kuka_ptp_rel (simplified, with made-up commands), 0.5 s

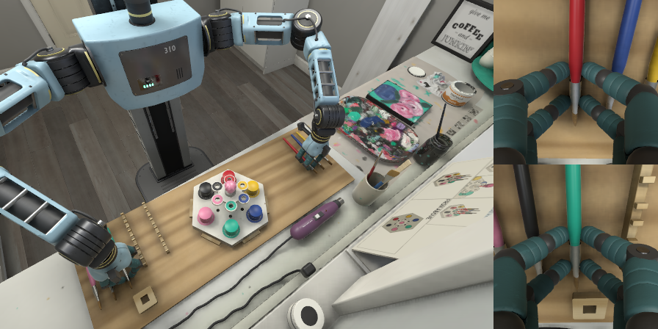R joints 106 54 -124 88 -79 70 120, 514 -325 24, 0 0 -100, 0 100 0, 8, tips 19 -13 131, 19 12 131, -19 12 131, -19 -13 131. L joints 107 54 -125 88 -79 70 119, 513 328 24, 0 0 -100, 0 100 0, 8, tips 19 12 130, 19 -13 131, -19 -13 131, -19 11 131. Torso joints 580. Base. Camera 789 -194 720, -44 38 -81, 57 82 7

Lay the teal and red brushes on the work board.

R: PTP_REL {A1 5.76, A2 -2.60, A3 3.67, A4 3.95, A5 2.60, A6 7.04, A7 7.86}
R: GRIP(23.1)
R: SET_thumb({thumb_x 0.0, thumb_y -6.7, thumb_z 0.0})
R: SET_index({index_x 0.0, index_y 7.7, index_z 0.2})
R: SET_middle({middle_x 0.0, middle_y 7.7, middle_z 0.2})
R: SET_ring({ring_x 0.0, ring_y -7.8, ring_z 0.1})
L: PTP_REL {A1 3.81, A2 1.28, A3 1.42, A4 1.26, A5 1.03, A6 4.62, A7 -0.08}
L: GRIP(23.5)
L: SET_thumb({thumb_x 0.0, thumb_y 6.8, thumb_z 0.1})
L: SET_index({index_x 0.0, index_y -8.0, index_z 0.8})
L: SET_middle({middle_x 0.0, middle_y -7.2, middle_z -0.1})
L: SET_ring({ring_x 0.0, ring_y 8.3, ring_z 0.0})
